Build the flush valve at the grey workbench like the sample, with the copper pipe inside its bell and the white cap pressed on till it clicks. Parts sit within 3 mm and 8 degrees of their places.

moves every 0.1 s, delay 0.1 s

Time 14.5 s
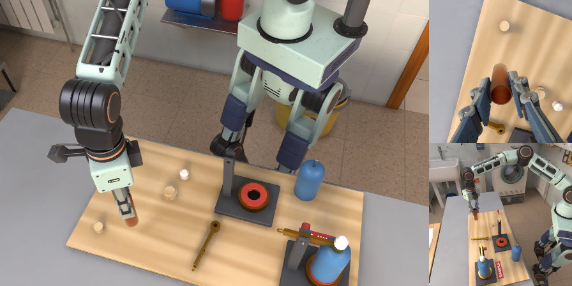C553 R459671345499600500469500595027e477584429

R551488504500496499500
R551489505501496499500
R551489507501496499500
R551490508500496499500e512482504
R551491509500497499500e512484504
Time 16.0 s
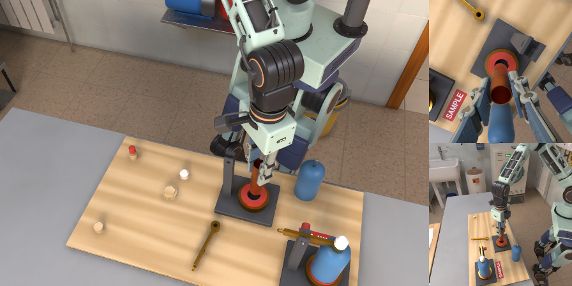C553 R522671364500600500452500588027e492561436

hold
hold
R499500500
hold
hold
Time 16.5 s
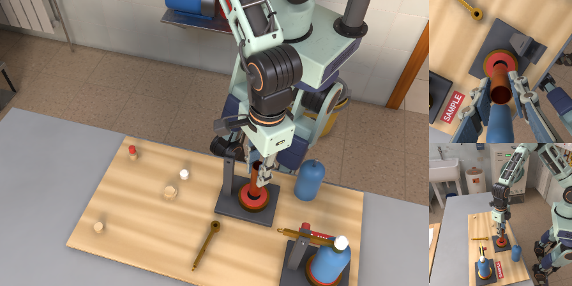C553 R522673365500600500452500588027e492561435

R500504500501500500500
R499509499
R499511499501500501500
R500510500
R500510501
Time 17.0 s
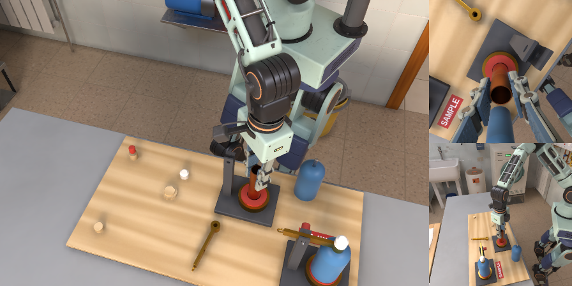C553 R522676364500600502452498588027e491563433

R500510500
R500510500
R500508500e495507497
R500504500e496505499
Re499501500
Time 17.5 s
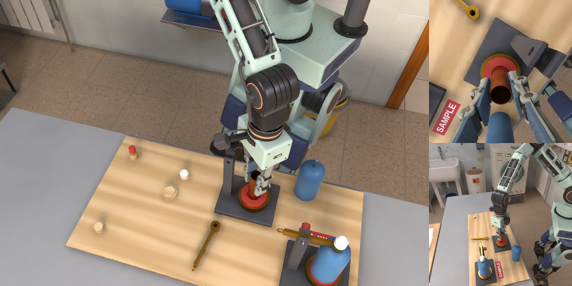C553 R522682364499600502452498588027e491565431

hold
hold
R500500500500500500515
hold
hold
hold
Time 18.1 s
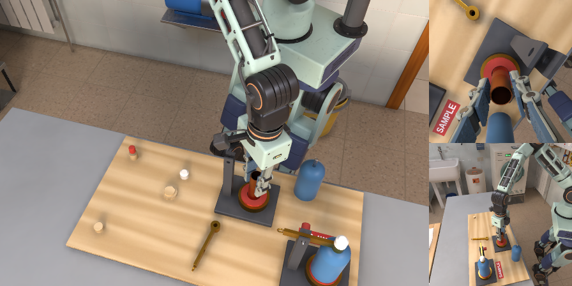C553 R522682364499600502452498588036e490565431

hold
hold
R500495500
R500487500
R501477500500500500538
